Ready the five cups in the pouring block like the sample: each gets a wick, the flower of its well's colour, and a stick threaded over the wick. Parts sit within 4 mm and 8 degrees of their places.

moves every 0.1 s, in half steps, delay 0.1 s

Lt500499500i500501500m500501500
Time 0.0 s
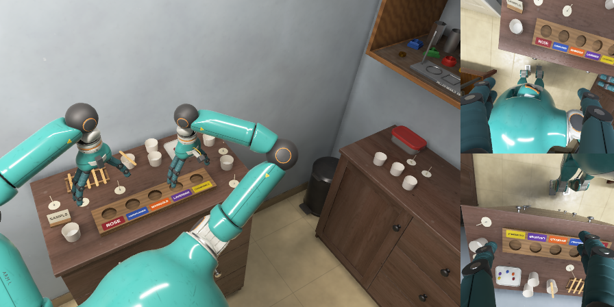C543 R475722463499600500425500434126t500425646i512574647m488574647e545680441 L420693420501600500575500566126t500575645i512426647m488426647e375658364

L496508501t500491500i500509500m500509500
L487518503t500488500i500512500m500512500
L471540509t500489500i500511500m500511500
L453564513t500492500i500511500m500511500
L442582517t500494500i500511500m500511500
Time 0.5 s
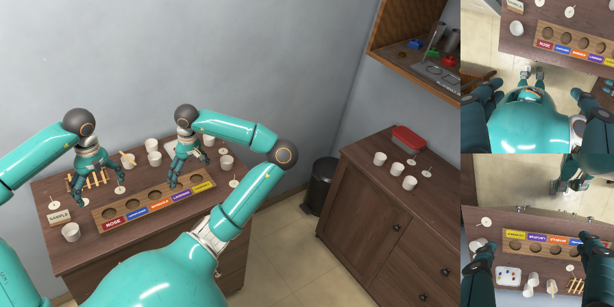C543 R475722463499600500425500434126t500425646i512574647m488574647e545680441 L414701421501600500575500566103t500561646i512441647m488441647e369662364

L438588518t500494500i500511500m500511500
L436590519t500494500i500511500m500511500e450536496
L436590519t500493500i500511500m500511500
L436592517t500492500i500509500m500509500
L436590517t500492500i500504500m500504500
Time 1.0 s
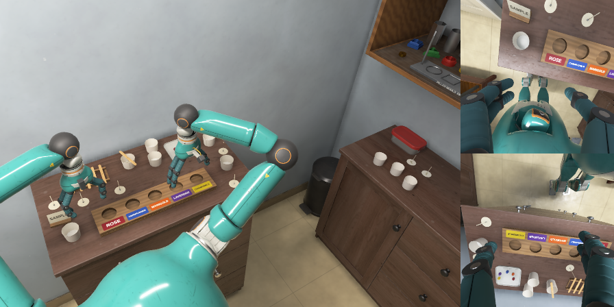C543 R475722463499600500425500434126t500425646i512574647m488574647e545680441 L398726426501600500575500566077t500551646i512457647m488457647e355672364

L436590519t500491500i500503500m500503500
L436592519t500500499i500501500m500501500e465542502
L438588518t500495499i500508499m500508499
L440584516t500499500i500501500m500501500
L452568513t500495500
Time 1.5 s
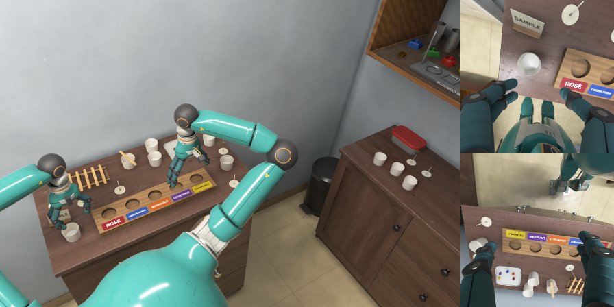C543 R475722463499600500425500434126t500425646i512574647m488574647e545680441 L382747430501600500575500566064t500544645i512463646m488463646e347682365

L467546508
L484522506
L495508503
L500502500500500502500
hold
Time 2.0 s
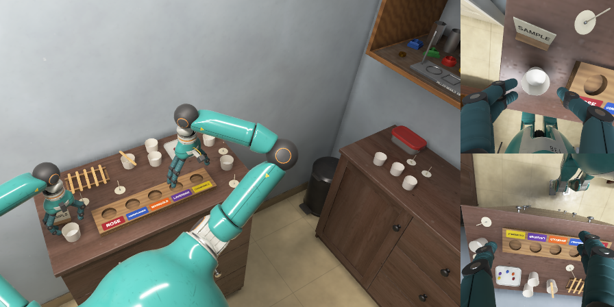C543 R475722463499600500425500434126t500425646i512574647m488574647e545680441 L376756432500600500575500566063t500541645i512461647m488461647e343688365

hold
L500508500
L498520501
L496532501
L498538500t500499500i500501500m500501500
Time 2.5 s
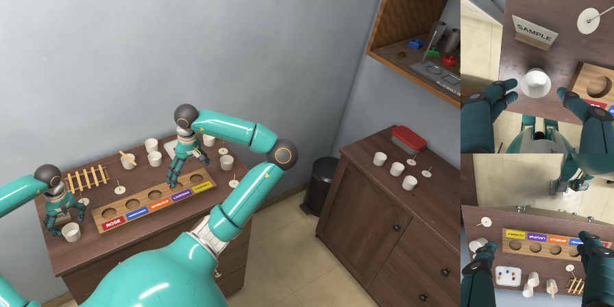C543 R475722463499600500425500434126t500425646i512574647m488574647e545680441 L376760432500600500575500566063t500541645i512461647m488461647e342690366

L500532500t500498500
L500522500t500498500i500502500m500502500e498506501
L500512500e500500500
Lt500498500i500502500m500502500e502494499
Lt500498500
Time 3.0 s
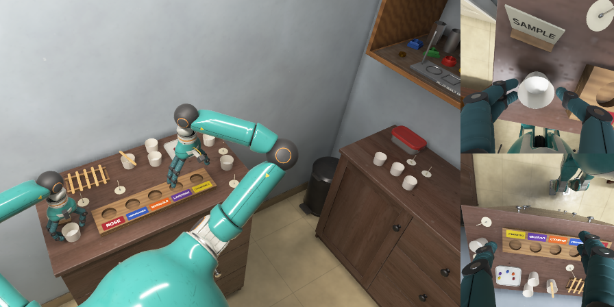C543 R475722463499600500425500434126t500425646i512574647m488574647e545680441 L375765432500600500575500566059t500539645i512462647m488462647e342692367

Lt500497500i500502500m500502500
Lt500499500
Lt500498500i500502500m500502500
Lt500497500i500504500m500504500
Li500502500m500502500
Lt500497499i500502499m500502499
Li500503499m500503499
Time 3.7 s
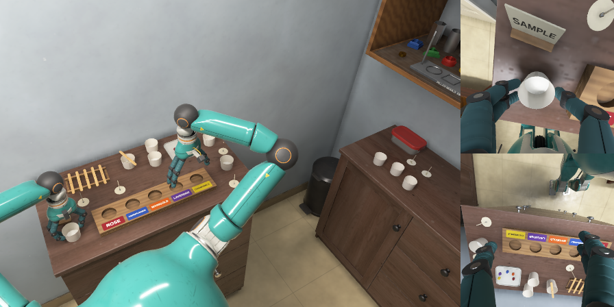C543 R475722463499600500425500434126t500425646i512574647m488574647e545680441 L375765432500600500575500566051t500534646i512466647m488466647e342691367

Lt500499500i500501500m500501500
hold
Lm500501500
hold
Lm500501500
L502492500
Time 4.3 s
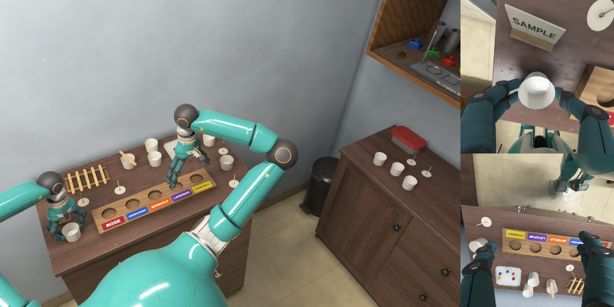C543 R475722463499600500425500434126t500425646i512574647m488574647e545680441 L375765432500600500575500566050t500534645i512467647m488467647e342691367

L503480503
L519468515m500501500
L545464536
L568470552
L578480560
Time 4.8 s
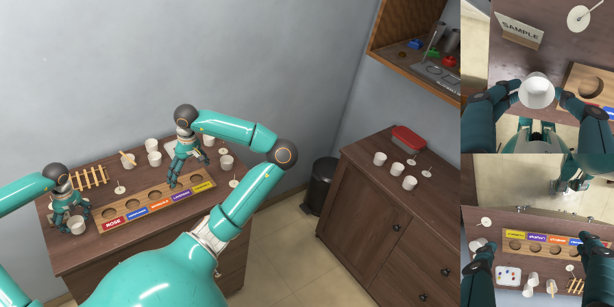C543 R475722463499600500425500434126t500425646i512574647m488574647e545680441 L382759437500600500575500566050t500534645i512467647m488467647e346689370

L579490563
L578494560m500502500
L562496548
L541498533
L520500517t500500501
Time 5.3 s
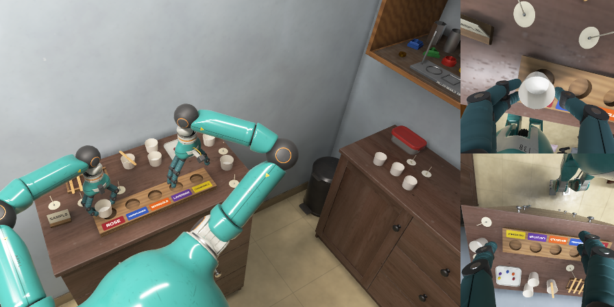C543 R475722463499600500425500434126t500425646i512574647m488574647e545680441 L402756452500600499575501566049t500534645i512467647m488468647e364690388

L507500506
hold
Lt500499500
hold
L498506500500500498500
L495514497501500494500t500498499
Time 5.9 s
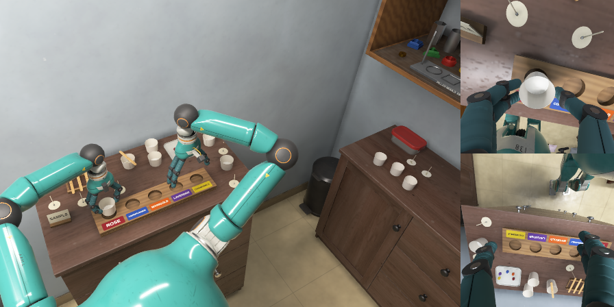C543 R475722463499600500425500434126t500425646i512574647m488574647e545680441 L403756453500600500575500566049t500534646i512467647m488468647e364691389

L495524497e488506497
L496528499m500500499
L500526500t500499499
L500520500
L500512502t500506500i500495500m500494500
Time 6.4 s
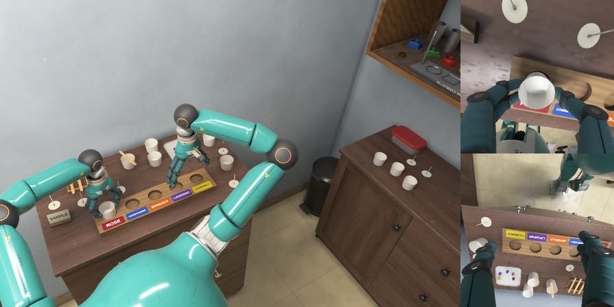C543 R475722463499600500425500434126t500425646i512574647m488574647e545680441 L402762453502600500575498566049t500533645i512467647m488467646e362693389

Lt500507500m500493500
L500500500m500495500
Lt500502500
hold
Lm500500501
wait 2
L500486500
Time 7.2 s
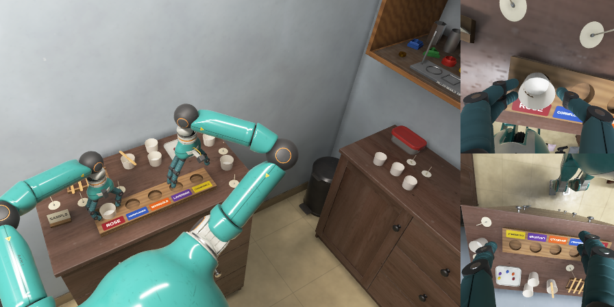C543 R475722463499600500425500434126t500425646i512574647m488574647e545680441 L402763453502600500575498566060t500540645i512462647m488461647e362693389

L500466500
L500436500
L500416500499500504500
L502426500
L502454499499500504500
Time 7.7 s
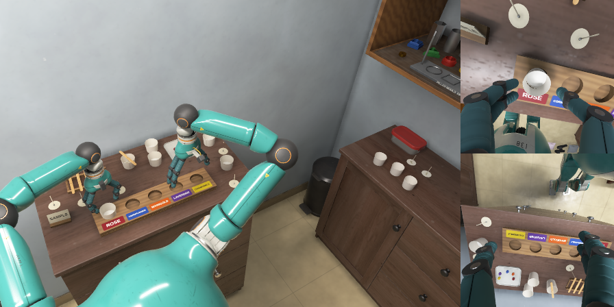C543 R475722463499600500425500434126t500425646i512574647m488574647e545680441 L402749453501600501575499566060t500540645i512462647m488462647e365687387

L500480498
L500494500
hold
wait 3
B500496497
B500490491
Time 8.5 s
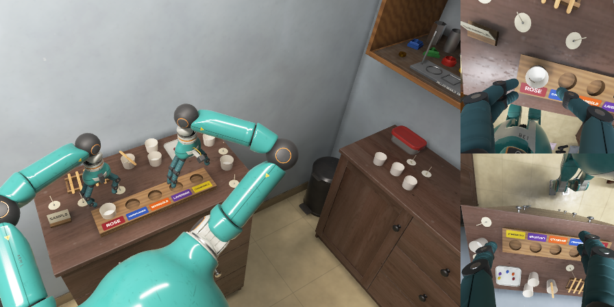C543 R475722463499600500425500434126t500425646i512574647m488574647e546680442 L402745453500600500575500566060t500540645i512462647m488462647e366686388

B499482484
B499476479
B499471475
B499468472
B498466470
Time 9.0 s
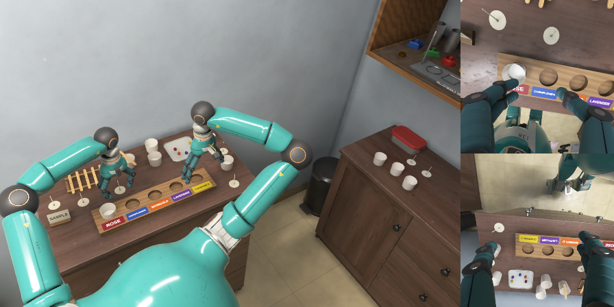C543 R489722468499600500421500438126t500425646i512574647m488574647e558680442 L416745462500600500579500561060t500540645i512462647m488462647e376686399

B498467471
B499469473
B499473476
B499479481
B499486487
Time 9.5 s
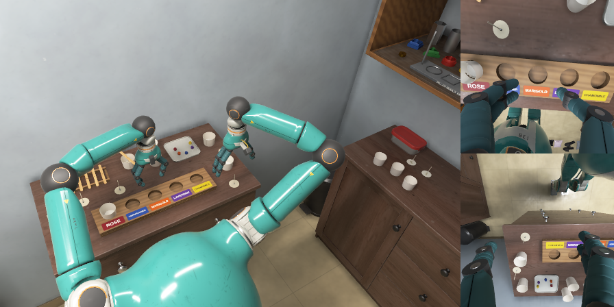C543 R517722475499600500415499447126t500425646i512574647m488574647e583680442 L443745478500600500585500552060t500540645i512462647m488462647e397686420

B500493493
B500496496
B501493494
B503486487
B504478480
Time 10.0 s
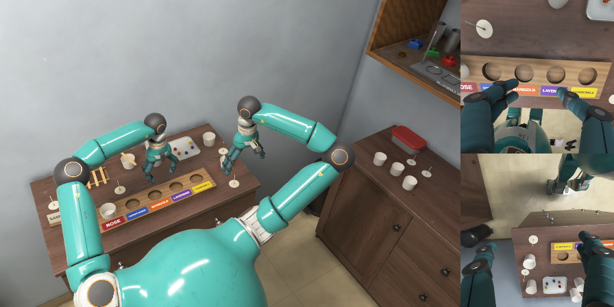C543 R523721476500600501413500450126t500425646i512574647m488574647e589680441 L449745481500600500587500550060t500540645i512462647m488462647e402686425

B504472475
B504468473
B505466471
B505466470
B505468471
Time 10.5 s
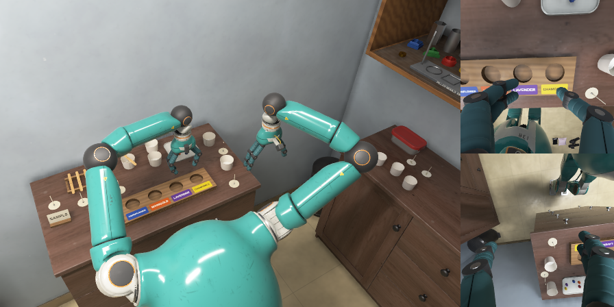C543 R546722482499600501409500459126t500425646i512574647m488574647e609680440 L473745494500600500591500541060t500540645i512462647m488462647e422686443

B504472474
B503477479
B502483485
B502490491
B501495496
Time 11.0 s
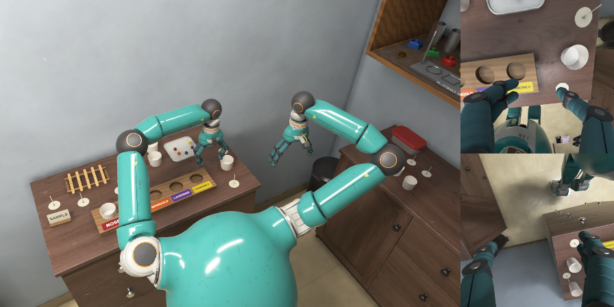C543 R565722484499600501406499466126t500425646i512574647m488574647e623680438 L494745502500600500594500534060t500540645i512462647m488462647e436686455

B502494494
B505488488
B508480481
B510474476
B511469471
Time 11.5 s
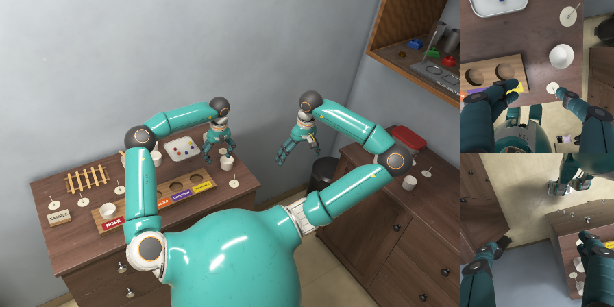C543 R574722486500600501405500470126t500425646i512574647m488574647e631680438 L504745507500600500596500529060t500540645i512462647m488462647e446686464

B512467469
B512467469
B511468470
B509472473
B508478479
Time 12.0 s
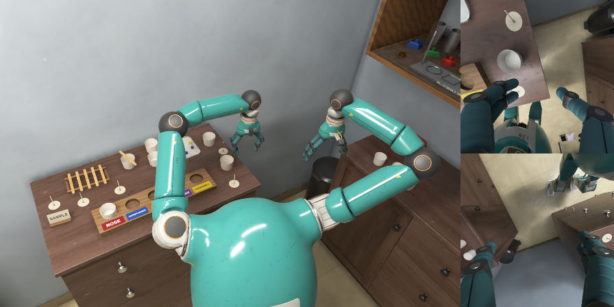C543 R600722490499600501402500481126t500425646i512574647m488574647e651680435 L532745519500600500598500518060t500540645i512462647m488462647e469686481

B506485486
B503492492
hold
hold
hold
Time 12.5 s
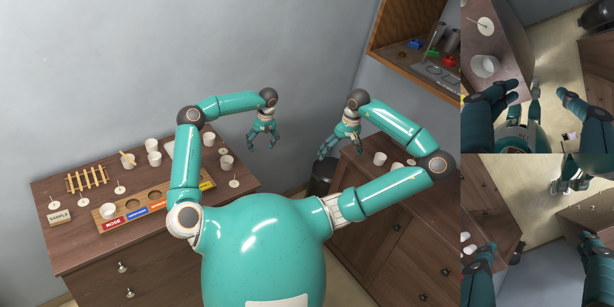C543 R608722490499600501401500485126t500425646i512574647m488574647e655680434 L541745521500600500599500515060t500540645i512462647m488462647e475686485

hold
hold
hold
hold
L497500499t500501500i500499500m500499500
